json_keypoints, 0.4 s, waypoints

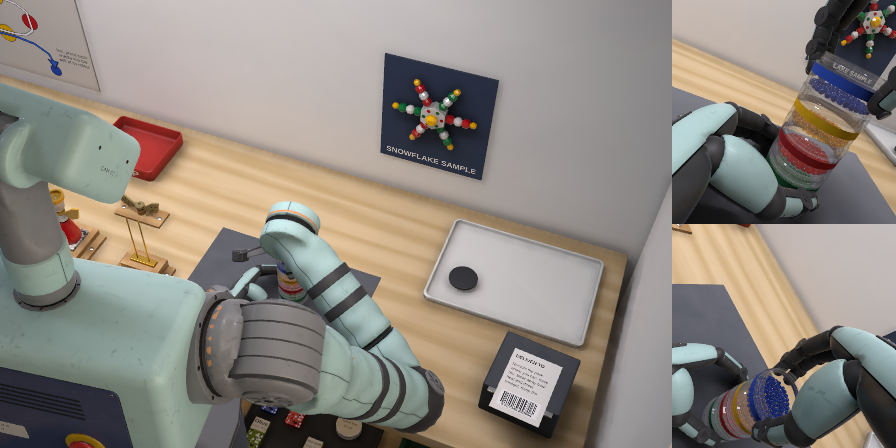R 407 -140 105, 0 1 -100, 97 23 0, 42, tips 9 10 104, 19 64 105, 4 66 106. L 405 -140 20, 18 -93 -34, -98 -19 -1, 43, tips 13 -13 104, 18 -67 106, 5 -68 105. Base. Camera -420 -426 1154, 65 16 -74, 23 -97 -1
{"right": {"points": [407.1, -140.7, 225.0, 376.2, -147.2, 105.1, 436.9, -132.9, 104.9], "thumb": [9.0, 10.2, 104.3], "index": [19.0, 64.5, 105.4], "middle": [4.2, 66.0, 105.8]}, "left": {"points": [383.6, -29.1, 60.2, 374.1, -146.0, 19.8, 435.7, -134.4, 20.2], "thumb": [13.0, -12.6, 104.3], "index": [18.5, -67.5, 105.7], "middle": [4.6, -68.3, 105.3]}, "base": [0.0, 0.0, 0.000]}

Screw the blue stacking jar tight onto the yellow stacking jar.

{"right": {"points": [406.8, -140.2, 225.7, 383.2, -138.9, 105.7, 430.0, -141.9, 105.6], "thumb": [18.5, 41.5, 96.1], "index": [17.0, 45.5, 100.4], "middle": [3.9, 52.7, 101.8]}, "left": {"points": [384.4, -28.8, 59.0, 381.6, -144.1, 18.0, 429.0, -135.2, 18.0], "thumb": [17.0, -49.6, 91.3], "index": [16.7, -41.9, 98.6], "middle": [3.7, -52.8, 101.6]}, "base": [0.8, 0.2, 0.001]}
